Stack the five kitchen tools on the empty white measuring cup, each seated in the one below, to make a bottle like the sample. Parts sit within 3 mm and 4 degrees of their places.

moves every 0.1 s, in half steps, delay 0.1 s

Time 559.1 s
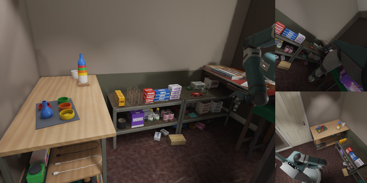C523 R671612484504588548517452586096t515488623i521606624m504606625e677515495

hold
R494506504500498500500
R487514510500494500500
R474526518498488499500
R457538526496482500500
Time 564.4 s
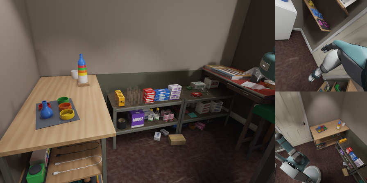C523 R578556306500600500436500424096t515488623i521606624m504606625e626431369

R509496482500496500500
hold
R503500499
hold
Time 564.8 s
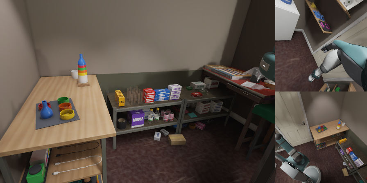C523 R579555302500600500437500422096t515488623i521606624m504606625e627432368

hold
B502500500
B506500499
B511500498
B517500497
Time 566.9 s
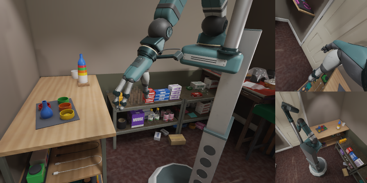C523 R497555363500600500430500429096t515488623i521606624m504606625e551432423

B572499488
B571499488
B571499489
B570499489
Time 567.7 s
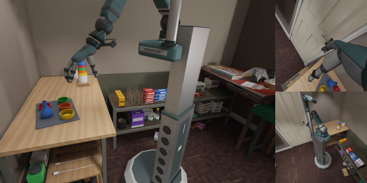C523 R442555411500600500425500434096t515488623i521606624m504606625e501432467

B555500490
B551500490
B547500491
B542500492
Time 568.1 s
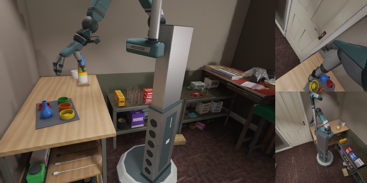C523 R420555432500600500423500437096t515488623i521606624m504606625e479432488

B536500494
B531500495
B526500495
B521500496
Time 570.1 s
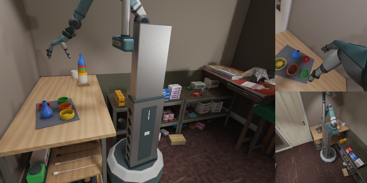C523 R374555508500600500405500469096t515488623i521606624m504606625e451432536

B515499448
B512499459
R501500498 B508499474
B504500488
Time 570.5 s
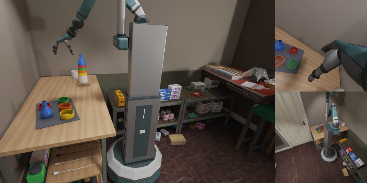C523 R368555539500600500401500486096t515488623i521606624m504606625e448432554

R500500496
hold
hold
R501500503
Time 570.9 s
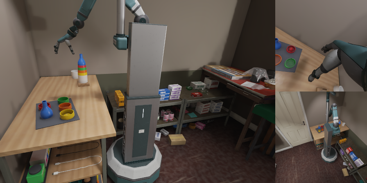C523 R368555540500600500401500487096t515488623i521606624m504606625e448432555

hold
hold
hold
B500500505
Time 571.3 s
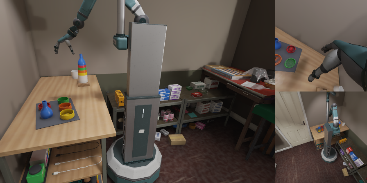C523 R368555541500600500401500487096t515488623i521606624m504606625e448432555

B500500516
B500500530
R501500496 B500500543
B500500554
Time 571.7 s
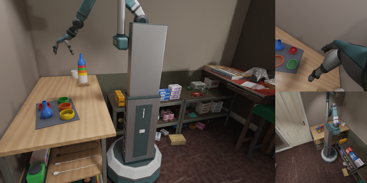C523 R369555534500600500402500482096t515488623i521606624m504606625e448432552

R501500498 B500500562
B500500569
B500500573
B500500575
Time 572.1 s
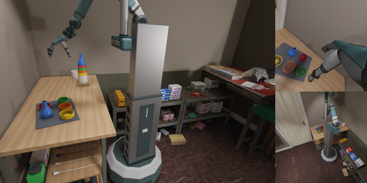C523 R374555508500600500407500465096t515488623i521606624m504606625e448432540

B500500573
B500500570
B500500564
B500500555
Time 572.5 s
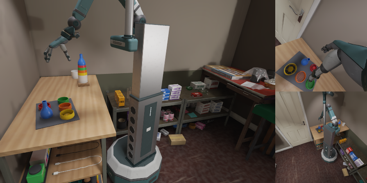C523 R386555478500600500417500444096t515488623i521606624m504606625e452432526

B500500545
B500500533
R499500502 B500500521
hold
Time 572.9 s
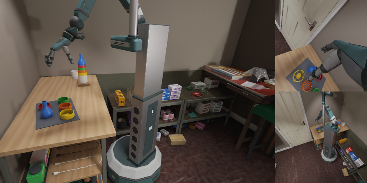C523 R397555461500600500426500433096t515488623i521606624m504606625e455432518

R499498502
R499498502
hold
hold
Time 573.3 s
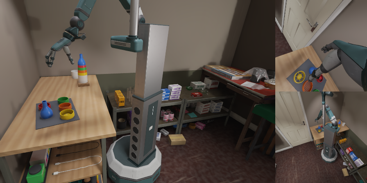C523 R398555460500600500426500432096t515488623i521606624m504606625e456432518

hold
R500502500
R500508500e500508500
R500518500e502518501
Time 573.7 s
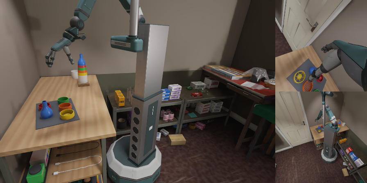C523 R398556460500600500426500432096t515488623i521606624m504606625e456433518

R500526500e502528501
R500532500e502534501
R501540503e500540500
R501548503e497546497
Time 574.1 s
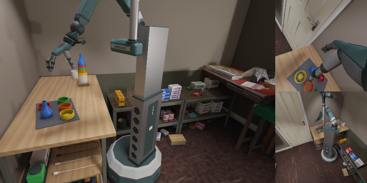C523 R398564460500600500426500432096t515488623i521606624m504606625e456440518

R500550500e495546496
R500544500e499542497
R500542500e498542499
R500538500e500540500
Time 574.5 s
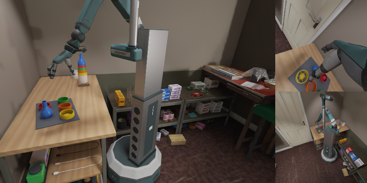C523 R398573460500600500426500432096t515488623i521606624m504606625e455447517

R500538500e500540500
R502542501e500540500
R502540501e500540500
R500538500e502538501
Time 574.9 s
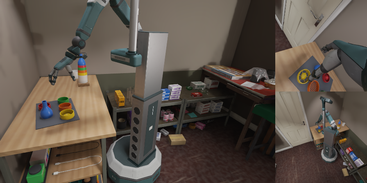C523 R398583460500600500426500432096t515488623i521606624m504606625e455459517

R500540500e500540500
R500540500e500540500
R500540500e500540500
R501538503e500540500
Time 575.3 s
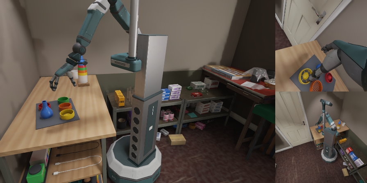C523 R398591460500600500426500432096t515488623i521606624m504606625e455465517

R501538503e502538501
R500538500e500540500
R500538500e500540500
R500540500e500540500
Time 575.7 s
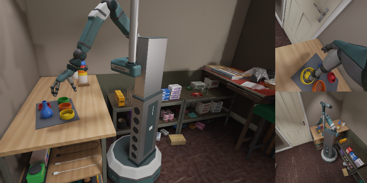C523 R398599460500600500426500432096t515488623i521606624m504606625e455474517

R500540500e500540500
R500542500e500542500
R500542500e500542500
R500540500e500540500
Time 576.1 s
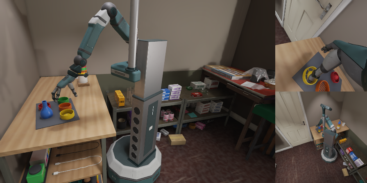C523 R398609460500600500426500432096t515488623i521606624m504606625e455483517

R502538501e502538501
R502538501e502540501
R500538500e502540501
R500534500e503538503
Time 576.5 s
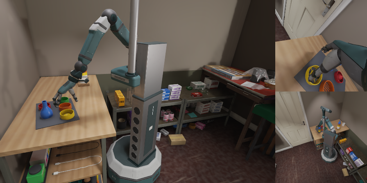C523 R398617460500600500426500432096t515488623i521606624m504606625e455492517

R500526500e505532504
R500518500e503522503
hold
R500504500
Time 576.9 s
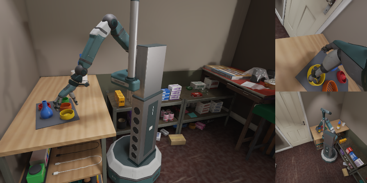C523 R398622460500600500426500432096t515488623i521606624m504606625e456499518

hold
hold
hold
R500500504498504499500
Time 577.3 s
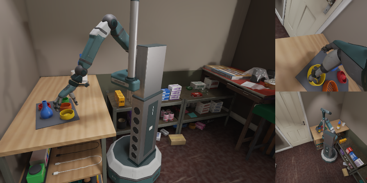C523 R398623460500600500426500432096t515488623i521606624m504606625e456499518

R500502506494508498500
R497502507491514496500
R494502509487520495500
R492502510483524493500
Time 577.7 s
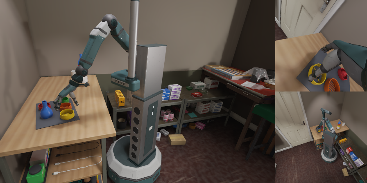C523 R398623461502600493420498440096t515488623i521606624m504606625e455499518

R492504514483526493500
R492506516481528493500
R493506517481528493500
R493506519481528493500
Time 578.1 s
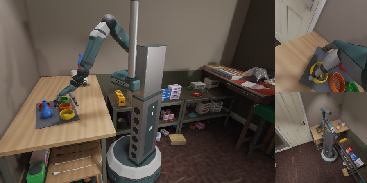C523 R396624463505598480410496456096t515488623i521606624m504606625e454499519

R491508522481528493500
R490510524482528491500
R490508526481528493500
R487508527481528493500
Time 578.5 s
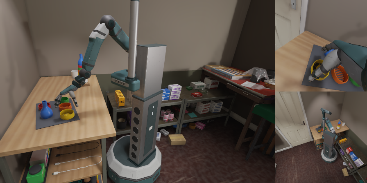C523 R394625467506594465403497477096t515488623i521606624m504606625e452500521

R485510528481526493500
R483518526483524495500
R483524521486518499500
R489522513492510499500
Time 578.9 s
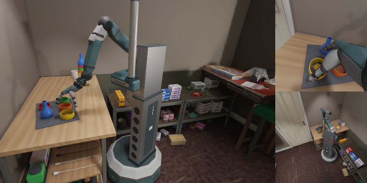C523 R391628472502588452400500496096t515488623i521606624m504606625e448502522

R495518507
R499512504
hold
R499500502500500500500
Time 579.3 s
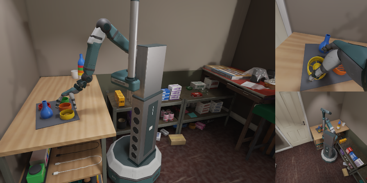C523 R390632473501587450400500499096t515488623i521606624m504606625e445506521

hold
R500502500t500501500
R499512502t500506502i500496501m500498500
R501526503t500501500i500499500m500499500
R501542503t500501500i500499500m500498500
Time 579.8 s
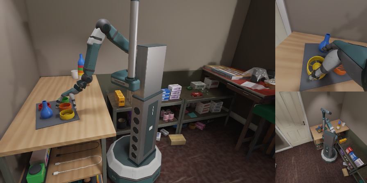C523 R390633474501587450400500499096t515491624i521603625m504606625e445506521

R500550500i500501500
R500540500t500499500
R499522502
R499510502
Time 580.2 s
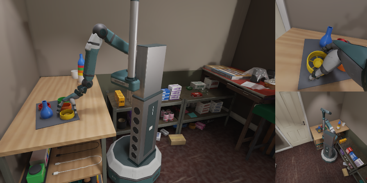C523 R390642473501587450400500499096t515490624i521604625m504604625e440514518

hold
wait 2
Rt500505501i500495501m500495500
hold
Rt500506500i500495500m500495500
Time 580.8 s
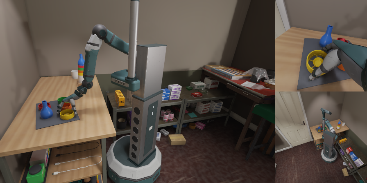C523 R390643474501587450400500499096t515491624i521603625m504603625e440515517

Rt500504500i500497500m500495500
Rt500504500i500497500m500495500
Rt500505500i500496500m500495500
Rt500501500m500499500
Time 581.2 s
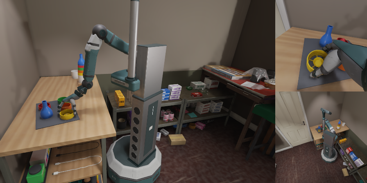C523 R390643474501587450400500499085t515497624i521597626m504597625e440515517

Rt500503500i500501500m500499500
Rt500509501i500497501m500497500
Rt500516501i500493501m500495500
R502496501t500517501i500490501m500494500
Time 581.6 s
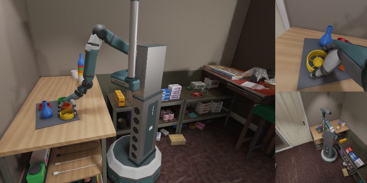C523 R390643474501587450400500499084t515498624i521597626m504596625e440515517

R499486502t500517501i500489501m500492500
R497472503500502500500t501517501
R489452511500504500500
R479436520500506500500
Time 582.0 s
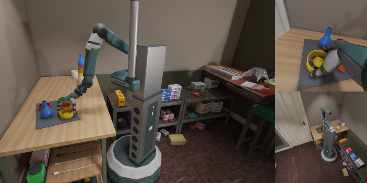C523 R389639474500587450400500500082t515499624i521595626m504596625e442510520

R462430532500510500500
R446432545500514500500
R435440556500516500500
R430450563500518500500
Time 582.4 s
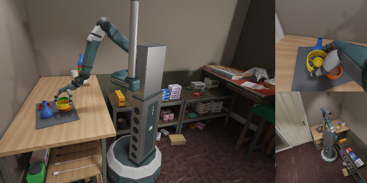C523 R381626481497587450400500507082t515499624i521595626m504596625e445502527

R429458567500518500500
R429462571500518500500
R430464574502518501500
R431468576502518501500
